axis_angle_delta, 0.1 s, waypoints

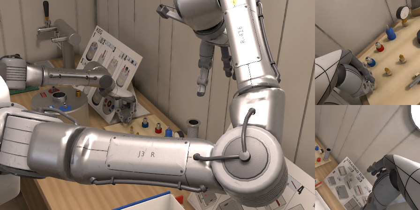R 499 -332 538, 0 0 -100, 100 0 0, 104, tips 9 -10 133, 25 112 135, 7 113 135, -11 113 131. L 824 300 47, 0 0 -100, -90 44 0, 0, tips 17 -43 135, 26 -57 135, 7 -57 135, -11 -44 66. Base. Camera -278 -866 980, 65 59 -48, 68 -73 3

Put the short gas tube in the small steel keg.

right position: 0.0 0.0 0.0; rotation: -0.38 -0.93 0.01 0.1
left position: 0.0 -0.1 0.8; gripper: 0.0; thumb: 0.1 -0.6 -0.2; index: -0.1 0.2 -0.1; middle: 0.0 0.2 -0.2; ring: 0.0 0.1 0.0
base: 0.0 -0.1 0.0
